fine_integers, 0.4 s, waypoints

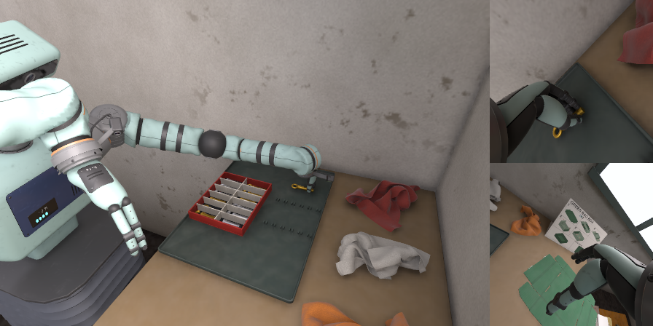R 436 -99 1113, 0 0 -100, 89 -45 0, 81, tips 13 -10 103, 18 89 104, 3 90 105. L 660 457 817, 0 0 -100, 0 -100 0, 6, tips 12 -29 105, 20 -47 106, 5 -48 105. Camera 734 -326 1439, -30 77 -56, 94 34 -4
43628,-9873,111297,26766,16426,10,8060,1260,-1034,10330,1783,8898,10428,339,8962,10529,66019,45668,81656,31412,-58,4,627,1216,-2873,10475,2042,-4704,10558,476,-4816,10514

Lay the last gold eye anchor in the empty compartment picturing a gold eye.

43686,-9742,111293,26758,16419,8,8060,1258,-1032,10331,1784,8896,10429,337,8961,10529,65925,45607,82233,31418,-326,-17,0,1521,-4931,9636,1841,-3693,10159,441,-3941,10061
